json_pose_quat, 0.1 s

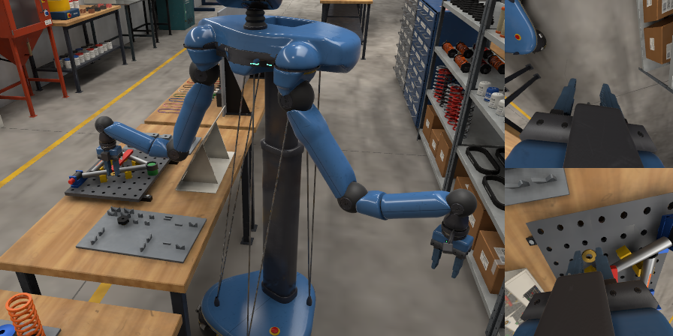R 332 -583 119, 1 0 -100, 54 -84 0, 26. L 37 745 172, 0 1 -100, 0 100 1, 47. Base. Camera 1098 996 1028, -63 -61 -48, -68 73 -2
{"right": {"position": [0.332, -0.583, 0.119], "rotation": [0.001, 0.959, 0.282, 0.004], "gripper": 0.026}, "left": {"position": [0.037, 0.745, 0.172], "rotation": [0.001, -0.002, -1.000, -0.007], "gripper": 0.047}, "base": [0.000, 0.000, 0.000]}

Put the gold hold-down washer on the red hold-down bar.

{"right": {"position": [0.297, -0.621, 0.130], "rotation": [0.010, 0.959, 0.282, 0.003], "gripper": 0.017}, "left": {"position": [0.037, 0.746, 0.173]}}
